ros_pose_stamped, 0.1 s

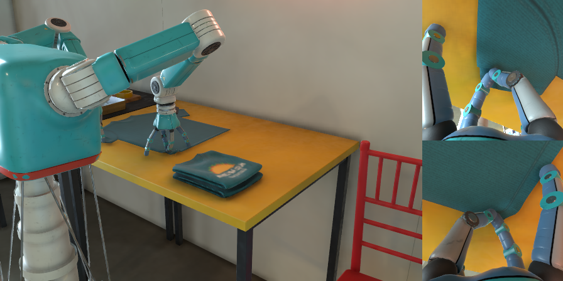R 388 -149 17, 0 0 -100, -28 -96 -1, 0, tips 0 -2 123, 75 0 122, 0 3 123, -75 0 122. L 292 154 16, 1 0 -100, 100 -7 1, 0, tips 0 3 123, 75 0 122, 0 -4 122, -75 0 122. Base. Camera -440 -1147 534, 67 65 -36, 69 -72 -1
right_pose: {position: {x: 0.3879, y: -0.1488, z: 0.0173}, orientation: {x: -0.990, y: 0.141, z: -0.002, w: 0.003}}
right_gripper: {position: 0.0000}
right_thumb: {thumb_x: 0.0000, thumb_y: -0.0022, thumb_z: 0.1228}
right_index: {index_x: 0.0753, index_y: 0.0000, index_z: 0.1222}
right_middle: {middle_x: 0.0000, middle_y: 0.0035, middle_z: 0.1229}
right_ring: {ring_x: -0.0751, ring_y: 0.0000, ring_z: 0.1219}
left_pose: {position: {x: 0.2919, y: 0.1541, z: 0.0165}, orientation: {x: 0.730, y: 0.683, z: 0.005, w: 0.001}}
left_gripper: {position: 0.0000}
left_thumb: {thumb_x: 0.0000, thumb_y: 0.0027, thumb_z: 0.1233}
left_index: {index_x: 0.0752, index_y: 0.0000, index_z: 0.1221}
left_middle: {middle_x: 0.0000, middle_y: -0.0036, middle_z: 0.1222}
left_ring: {ring_x: -0.0753, ring_y: 0.0000, ring_z: 0.1216}
base: {forward: 0.0000, left: 0.0000, turn_left: 0.000}

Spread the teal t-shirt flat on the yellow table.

right_pose: {position: {x: 0.3862, y: -0.1492, z: 0.0245}, orientation: {x: -0.990, y: 0.141, z: -0.002, w: 0.003}}
right_thumb: {thumb_x: 0.0000, thumb_y: 0.0252, thumb_z: 0.0996}
right_index: {index_x: 0.0751, index_y: 0.0000, index_z: 0.1222}
right_middle: {middle_x: 0.0000, middle_y: -0.0315, middle_z: 0.0865}
right_ring: {ring_x: -0.0757, ring_y: 0.0000, ring_z: 0.1220}
left_pose: {position: {x: 0.2904, y: 0.1539, z: 0.0246}, orientation: {x: 0.730, y: 0.683, z: 0.005, w: 0.001}}
left_thumb: {thumb_x: 0.0000, thumb_y: -0.0248, thumb_z: 0.0997}
left_index: {index_x: 0.0757, index_y: 0.0000, index_z: 0.1216}
left_middle: {middle_x: 0.0000, middle_y: 0.0311, middle_z: 0.0886}
left_ring: {ring_x: -0.0754, ring_y: 0.0000, ring_z: 0.1215}
